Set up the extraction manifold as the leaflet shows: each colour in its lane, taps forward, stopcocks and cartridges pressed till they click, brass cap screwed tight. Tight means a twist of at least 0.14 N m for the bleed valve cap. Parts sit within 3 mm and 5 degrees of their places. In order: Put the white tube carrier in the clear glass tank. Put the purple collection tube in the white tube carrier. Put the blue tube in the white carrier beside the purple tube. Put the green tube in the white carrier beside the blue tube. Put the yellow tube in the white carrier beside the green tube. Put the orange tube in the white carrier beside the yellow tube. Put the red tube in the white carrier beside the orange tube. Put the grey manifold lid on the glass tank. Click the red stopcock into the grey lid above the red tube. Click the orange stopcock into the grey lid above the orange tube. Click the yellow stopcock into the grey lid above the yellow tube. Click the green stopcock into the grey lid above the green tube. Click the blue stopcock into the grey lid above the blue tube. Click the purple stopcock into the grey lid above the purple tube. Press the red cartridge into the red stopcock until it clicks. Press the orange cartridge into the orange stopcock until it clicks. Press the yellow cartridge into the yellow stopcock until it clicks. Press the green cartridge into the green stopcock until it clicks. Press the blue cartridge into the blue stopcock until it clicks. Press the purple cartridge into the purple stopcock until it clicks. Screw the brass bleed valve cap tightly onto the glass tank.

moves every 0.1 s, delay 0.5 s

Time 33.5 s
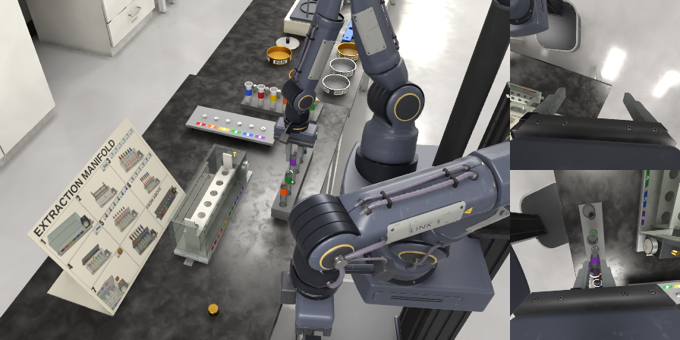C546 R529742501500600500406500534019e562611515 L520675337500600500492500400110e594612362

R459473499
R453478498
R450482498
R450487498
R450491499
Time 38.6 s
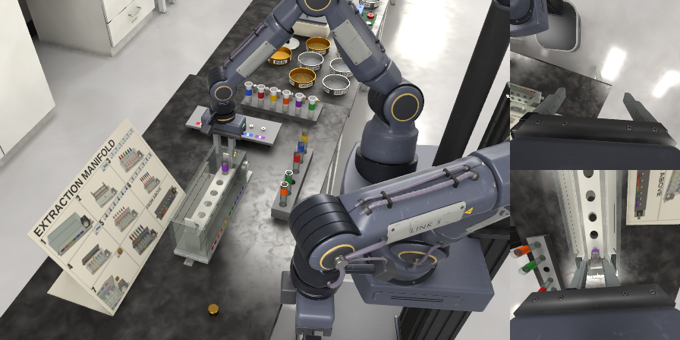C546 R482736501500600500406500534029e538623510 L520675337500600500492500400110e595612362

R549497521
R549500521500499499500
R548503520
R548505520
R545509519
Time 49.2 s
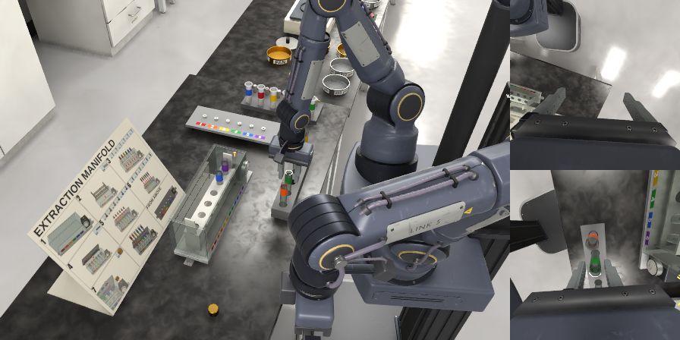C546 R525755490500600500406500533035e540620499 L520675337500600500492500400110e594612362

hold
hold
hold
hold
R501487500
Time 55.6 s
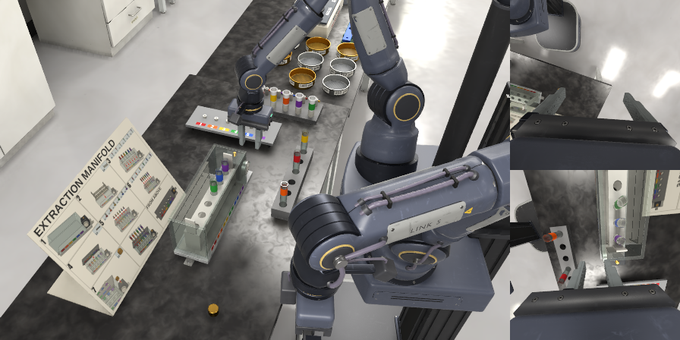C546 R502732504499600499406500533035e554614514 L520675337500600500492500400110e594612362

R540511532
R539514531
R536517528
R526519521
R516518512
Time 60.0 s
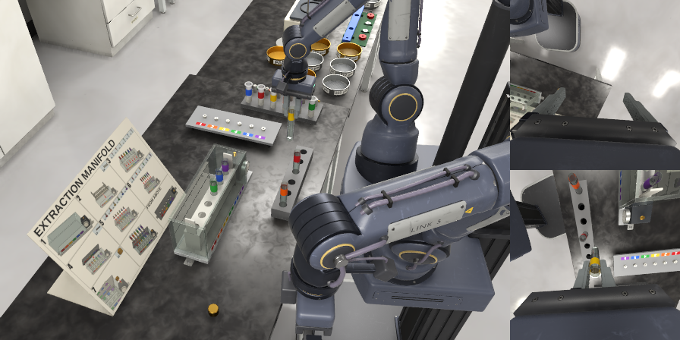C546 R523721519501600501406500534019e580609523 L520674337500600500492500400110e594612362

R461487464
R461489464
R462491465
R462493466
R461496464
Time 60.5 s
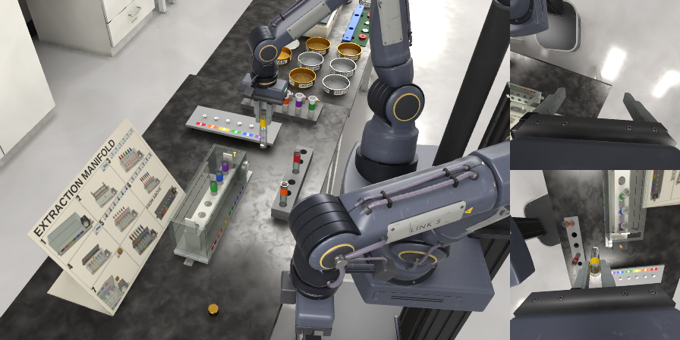C546 R503712500501600500406501534019e566610517 L520675337500600500492500400110e594612362

R463501466
R465507467
R474515476
R484522485
R493529495
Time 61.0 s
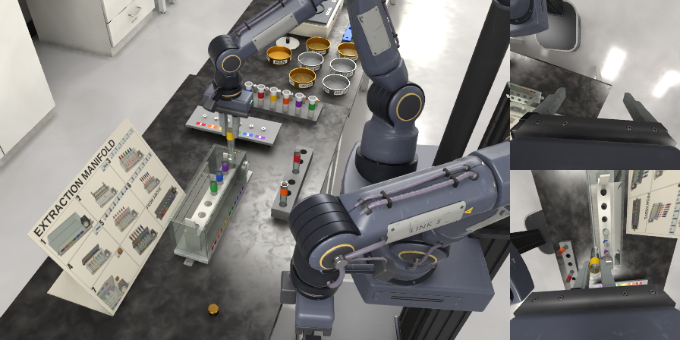C546 R482708481501600500406501534019e547616505 L520675337500600500492500400110e594612362

R498534500
R501531502
R502526502
R501515501
hold
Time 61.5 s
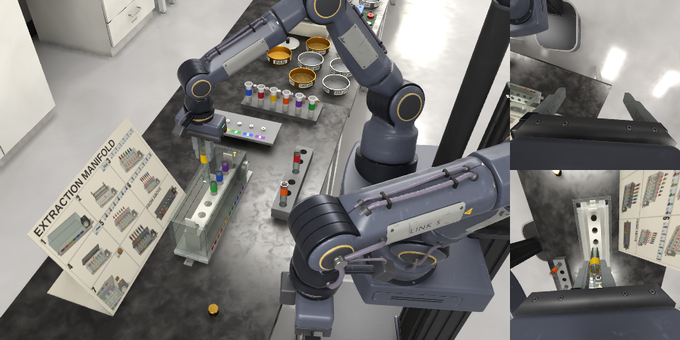C546 R469718470501600500406501534019e534624496 L520675337500600500492500400110e595612362

hold
R502499501
R502501501
R502510501
R502521501
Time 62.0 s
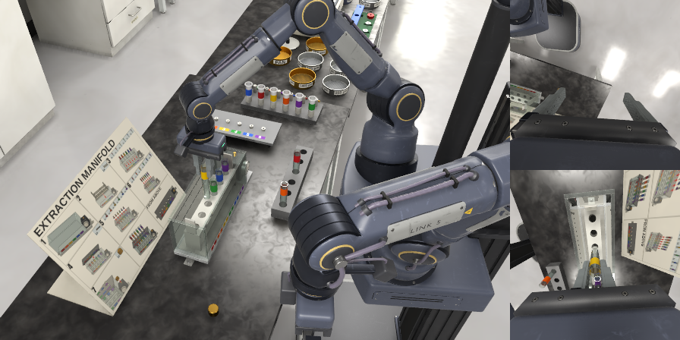C546 R469729470500600500406500534019e530628495 L520675337500600500492500400110e595612362

R502531501
R501534501499500501500
R501534501e486516500
R501530501e487516500
R502523501
R501514501
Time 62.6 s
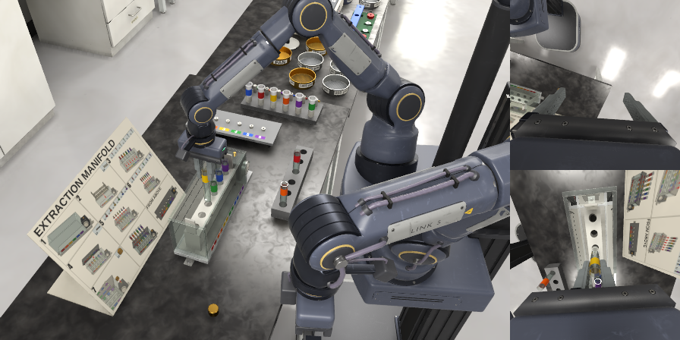C546 R469735470501600500406501534019e527631494 L520675337500600500492500400110e594612362

R501506501
hold
hold
R501499500500500500510
hold
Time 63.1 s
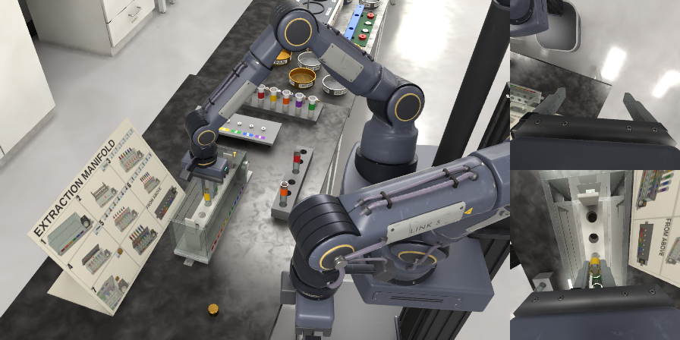C546 R470751470500600499406500534019e521638493 L520675337500600500492500400110e595612362

hold
hold
R501500501
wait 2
R501499501
hold
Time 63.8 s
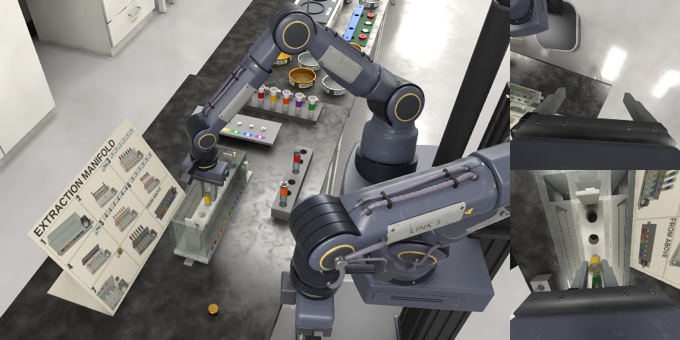C546 R470752470500600499406500534029e521638493 L520675337500600500492500400110e595612362

hold
R501486501
R501472501
R502463500
R505465501500500500506
R517471503
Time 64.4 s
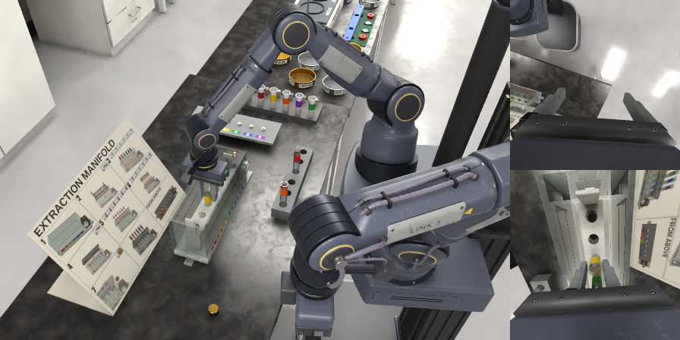C546 R470752470500600499406500534029e521638493 L520675337500600500492500400110e595612362

R531479506
R543487509
R551493510e529477513
R554499511e528480512
R556503511501499499500e527482510
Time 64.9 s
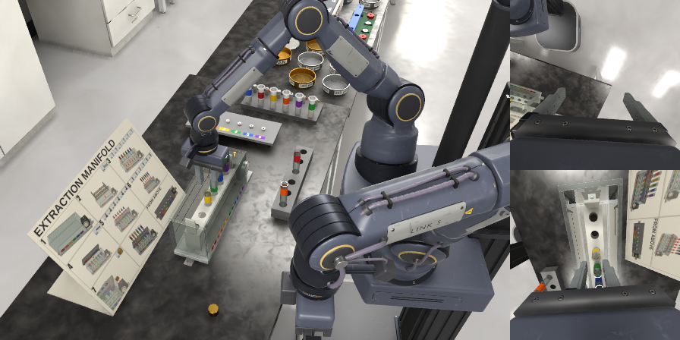C546 R472736471500600499406500534035e529628495 L520675337500600500492500400110e595612362

R555507511e524486507
R554511510e521489505
R549515509500500500500e514493502
R541518507
R527521505
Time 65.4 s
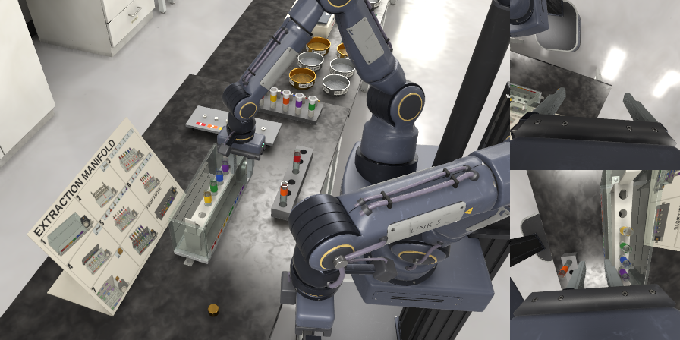C546 R498733475500600500406500534035e545617501 L520675337500600500492500400110e594612362

R513521503
R504513501
hold
hold
hold
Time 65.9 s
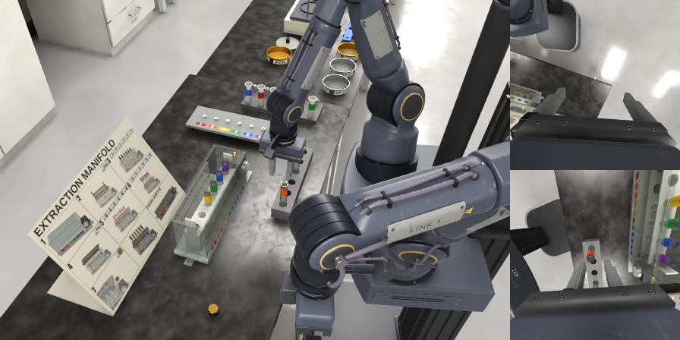C546 R521742479500600500406500533035e550614500 L520675337500600500492500400110e594612362

R500509501
R500519501
R501524501
R501520501
R501512501
hold
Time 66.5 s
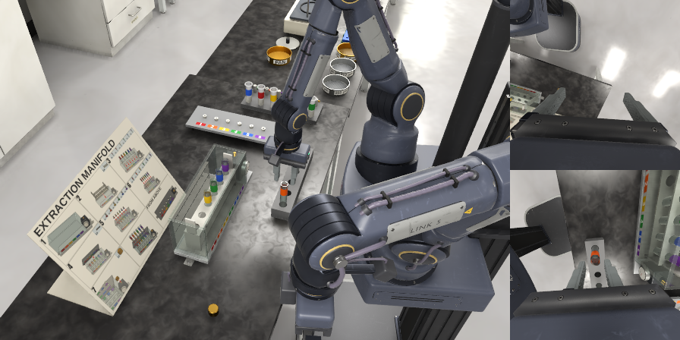C546 R522745479500600500406500533035e546616497 L520675337500600500492500400110e594612362

hold
R501499500499500500466
hold
hold
hold
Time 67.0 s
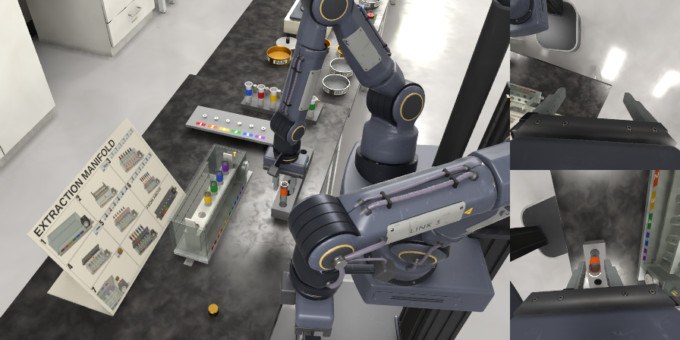C546 R521755479500600500406500533035e538621492 L520675337500600500492500400110e594612362

hold
hold
hold
hold
R501486501
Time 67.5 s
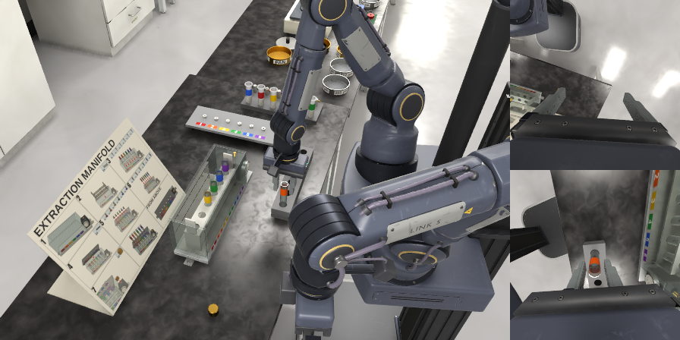C546 R521755479500600500406500533020e538621493 L520675337500600500492500400110e594612362

R501472501
R502458500
R501451500
R497453500
R492458498
R479462493e515496511
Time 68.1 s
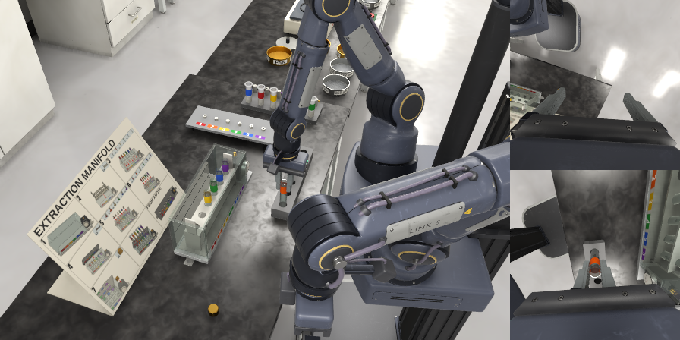C546 R521749479500600499406500533019e543617496 L520675337500600500492500400110e594612362

R467465488e500501503
R458471486
R455475485
R452478484
R452481484
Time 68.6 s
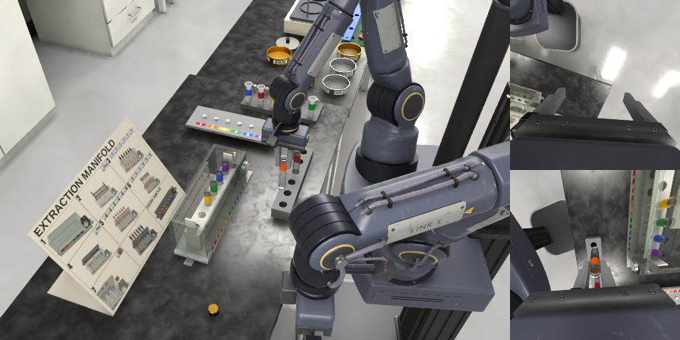C546 R517726478500600499406500533019e562609507 L520675337500600500492500400110e594612362

R451484483
R451488483
R451494483
R454500484500500501500
R465509488
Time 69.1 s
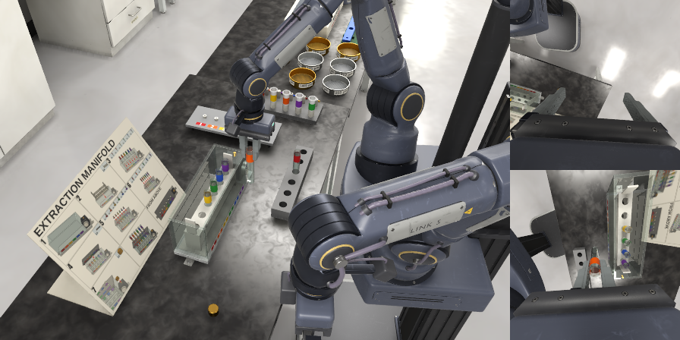C546 R493713469501600500406501533019e551613501 L520675337500600500492500400110e594612362

R477518493
R490528498
R498533500
R501533501e488511500
R502527501
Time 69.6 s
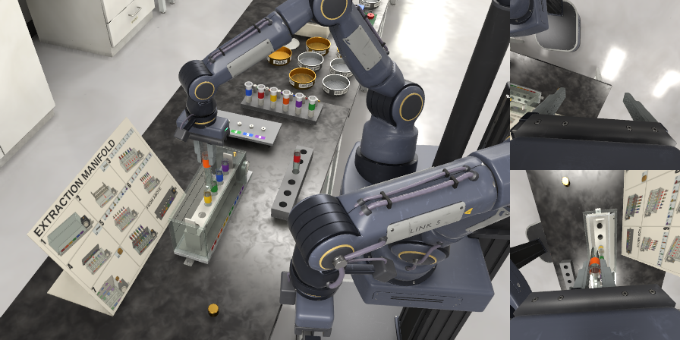C546 R468711461501600500406501533019e535624491 L520675337500600500492500400110e595612362

R502515501
hold
R501499501
hold
R501501501
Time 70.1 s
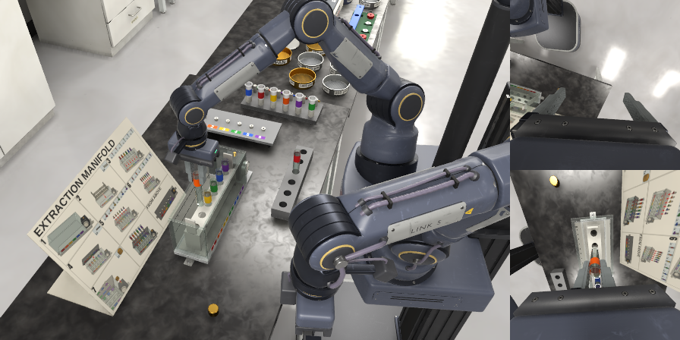C546 R465727460500600500406500533019e528630489 L520675337500600500492500400110e595612362

R501510501
R501522501
R501531502
R501535501
R501535501
R501530501
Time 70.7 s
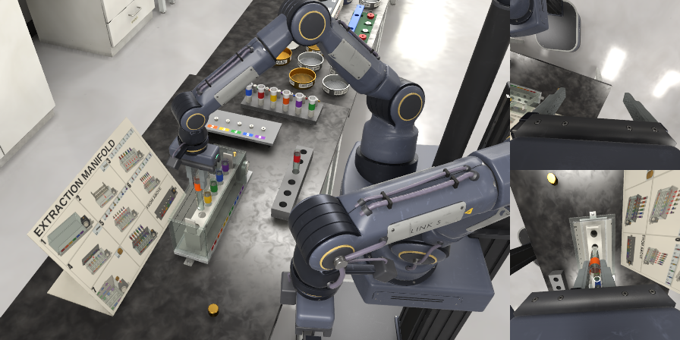C546 R466729460500600500406500533019e527631489 L520675337500600500492500400110e595612362

R501522501
R501514501
R501506501
hold
hold
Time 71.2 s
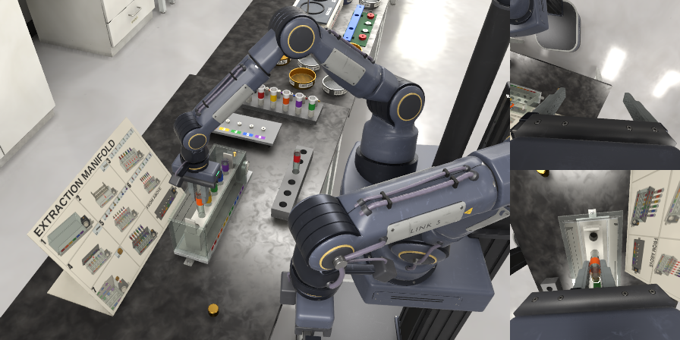C546 R465746460500600500406500533019e521639486 L520675337500600500492500400110e595612362

hold
R501499501500500500510
hold
hold
hold
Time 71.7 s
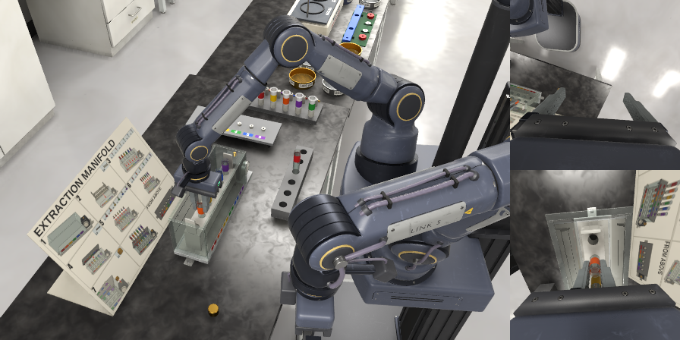C546 R466752460500600500406500533019e519641485 L520675337500600500492500400110e595612362

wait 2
R501486500
R501473500
R501464501
R505464504500500500506e514482509
R514467511e518477514
R525473520e523474518
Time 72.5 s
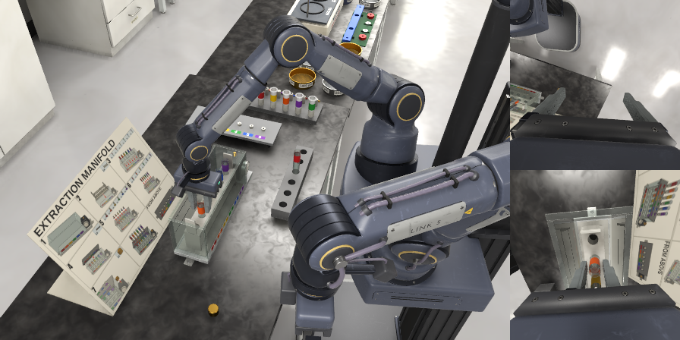C546 R466752460500600500406500533029e520641485 L520675337500600500492500400110e595612362

R534479527e528472522
R540484532e531473524
R542488533e531475524
R543491534e532478524
R544494534e533481524
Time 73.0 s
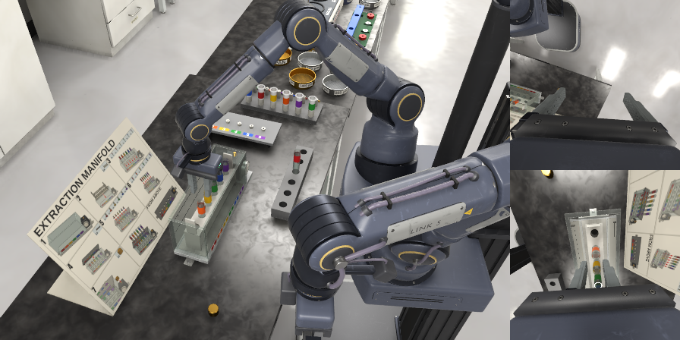C546 R469734463500600500406500533029e529629491 L520675337500600500492500400110e595612362

R544495533e534484523
R544496534e535486523
R544498534e535489523
R543500534
R544502534
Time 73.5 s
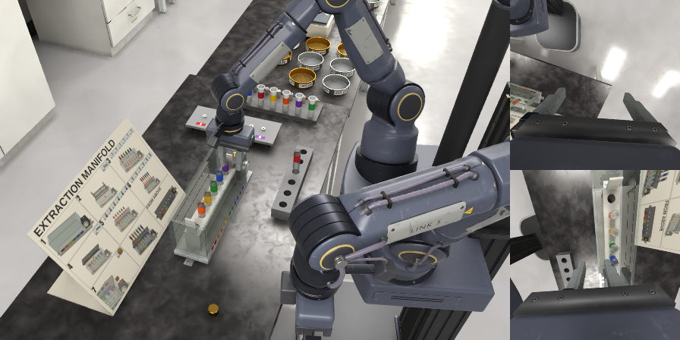C546 R490727479500600500406500533035e547616504 L520675337500600500492500400110e594612362

R544505533
R543508533
R537512529
R529516522
R517523513
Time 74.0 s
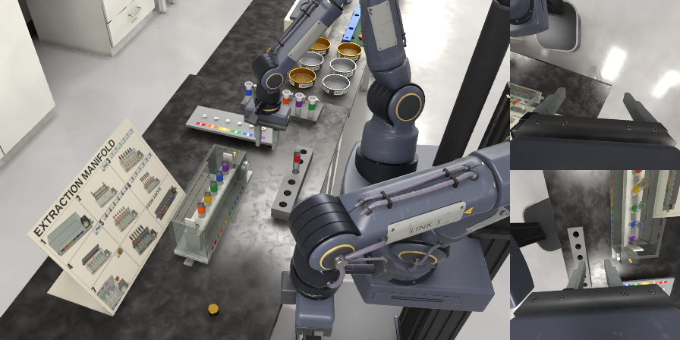C546 R513726497500600500406500533035e566610516 L520675337500600500492500400110e594612362

R507529505
R502531501
R501526500
R501515500
R500505500
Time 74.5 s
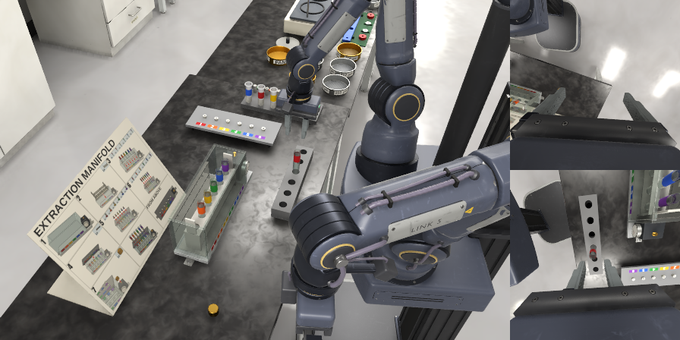C546 R532733511500600500406500533035e574610521 L520674337500600500492500400110e594612362

hold
hold
R500509501
R500519501500500501500
R500523501
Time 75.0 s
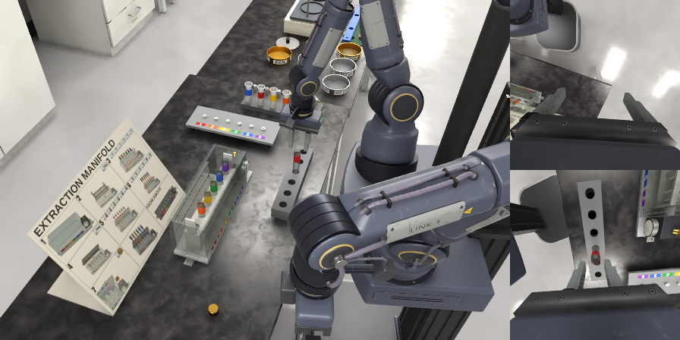C546 R533745512500600500406500533035e559613519 L520675337500600500492500400110e594612362

R501519500
R501511500
R501504500
hold
R501500501500500500466
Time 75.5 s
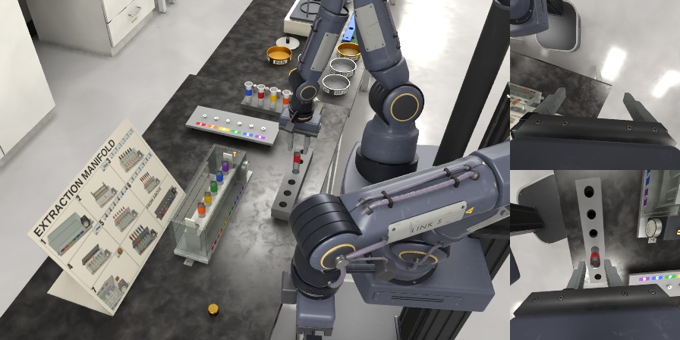C546 R533751512500600500406500533035e550617517 L520675337500600500492500400110e594612362

hold
hold
R501499500
hold
hold
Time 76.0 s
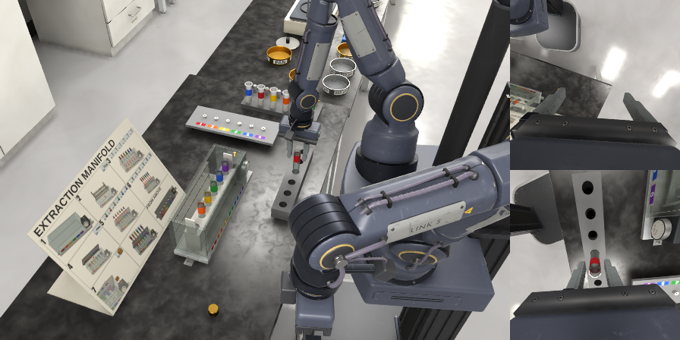C546 R533755512499600500406499533035e545619515 L520675337500600500492500400110e594612362

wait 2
R501486500
R501470500
R501456500
R501448500
R501445501
